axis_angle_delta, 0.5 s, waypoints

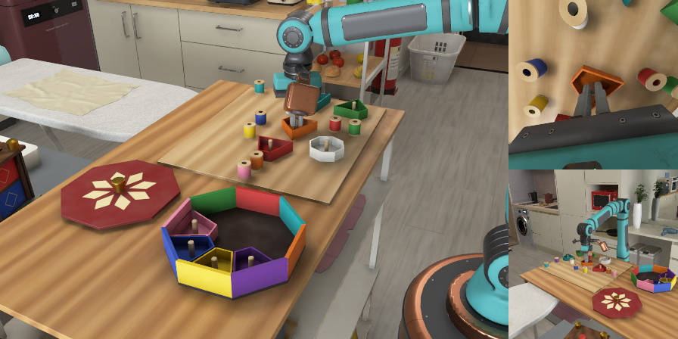R 630 22 38, 0 0 -100, -89 -45 0, 9. Base. Camera 288 1107 579, 34 -79 -52, -93 -38 -2

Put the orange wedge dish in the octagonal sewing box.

position: -0.2 1.0 5.0; rotation: 0.02 0.08 1.00 0.5; gripper: 0.0
base: 0.0 0.0 0.0
